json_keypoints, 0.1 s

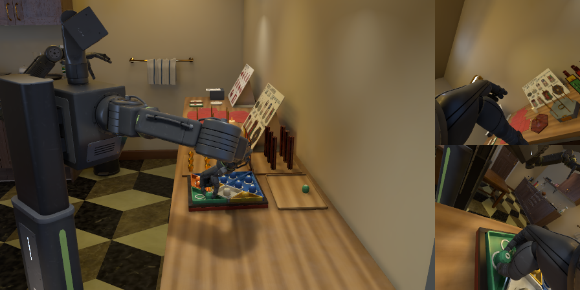R 324 -283 44, -1 5 -100, -13 99 5, 12, tips 12 22 104, 13 55 105, 6 38 53, -9 36 47, -19 35 43. L 397 430 397, 61 -22 -76, -72 26 -64, 81, tips 13 10 103, 18 -89 104, 3 -90 105, -11 -90 102, -24 -88 86. Base. Camera -541 -1108 606, 70 64 -31, 67 -74 0
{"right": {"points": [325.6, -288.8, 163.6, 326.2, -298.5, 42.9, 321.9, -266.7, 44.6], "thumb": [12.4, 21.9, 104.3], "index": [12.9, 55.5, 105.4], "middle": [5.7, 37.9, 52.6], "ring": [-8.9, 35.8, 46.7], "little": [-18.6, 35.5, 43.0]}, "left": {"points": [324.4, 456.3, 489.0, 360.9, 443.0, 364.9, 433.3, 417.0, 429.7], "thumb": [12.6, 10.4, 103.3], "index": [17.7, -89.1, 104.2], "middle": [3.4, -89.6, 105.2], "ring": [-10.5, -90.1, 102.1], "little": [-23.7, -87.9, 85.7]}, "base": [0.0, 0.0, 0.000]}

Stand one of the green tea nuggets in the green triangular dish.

{"right": {"points": [325.0, -288.7, 160.1, 325.0, -292.5, 39.8, 322.3, -272.7, 40.8], "thumb": [13.4, 29.9, 102.3], "index": [13.8, 47.5, 103.4], "middle": [5.7, 38.0, 52.5], "ring": [-8.6, 35.5, 46.7], "little": [-18.3, 35.5, 43.1]}, "left": {"points": [324.2, 456.3, 489.1, 360.7, 442.8, 364.9, 433.1, 416.9, 429.8]}, "base": [0.0, -0.1, 0.000]}
